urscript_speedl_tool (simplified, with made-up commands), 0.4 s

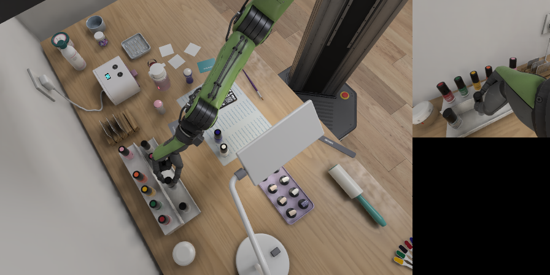R -169 751 152, -2 72 -70, -100 0 2, 9, tips 15 29 124, 15 62 125, 7 44 63, -10 42 56. Camera 842, -7 93 35, 100 8 0

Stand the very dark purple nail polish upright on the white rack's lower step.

speedl(in_tool([-0.024, 0.003, 0.023, 0.02, 0.00, -0.02]), a=5)
rq_move(255)
set_thumb([0.000, 0.000, 0.000])
set_index([0.000, 0.000, 0.000])
set_middle([0.000, 0.000, 0.000])
set_ring([0.000, 0.000, 0.000])
